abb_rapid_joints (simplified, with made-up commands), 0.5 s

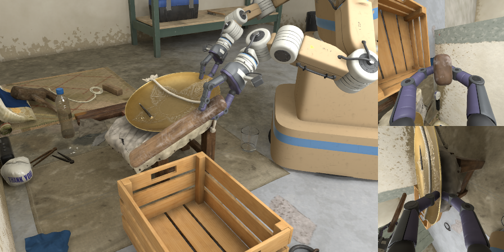R joints 83 -7 -79 60 -31 -27 -114, 556 162 345, 39 62 -68, -36 -58 -73, 0, tips 0 -10 146, 0 5 146. L joints 10 47 32 114 -41 -73 -94, 450 665 445, 48 67 -57, 39 41 82, 19, tips 0 18 145, 0 -17 145. Torso joints 9. Camera 325 1397 807, 20 -85 -48, -97 -23 0
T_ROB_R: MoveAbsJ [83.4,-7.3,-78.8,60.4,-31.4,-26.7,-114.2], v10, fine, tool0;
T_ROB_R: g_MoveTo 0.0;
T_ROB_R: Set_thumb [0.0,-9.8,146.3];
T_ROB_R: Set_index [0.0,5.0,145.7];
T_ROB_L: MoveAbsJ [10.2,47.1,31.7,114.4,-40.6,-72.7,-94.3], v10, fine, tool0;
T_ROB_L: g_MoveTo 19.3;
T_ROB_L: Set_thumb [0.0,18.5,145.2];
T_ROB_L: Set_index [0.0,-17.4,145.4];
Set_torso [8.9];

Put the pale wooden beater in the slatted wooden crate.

T_ROB_R: MoveAbsJ [83.4,-7.2,-78.8,60.5,-31.4,-26.7,-114.2], v10, fine, tool0;
T_ROB_R: g_MoveTo 0.5;
T_ROB_R: Set_thumb [0.0,-0.5,142.2];
T_ROB_R: Set_index [0.0,-3.0,142.2];
T_ROB_L: MoveAbsJ [45.2,28.2,51.6,99.7,-66.2,-96.0,-108.4], v300, fine, tool0;
T_ROB_L: g_MoveTo 4.3;
T_ROB_L: Set_thumb [0.0,-10.7,129.7];
T_ROB_L: Set_index [0.0,22.8,121.1];
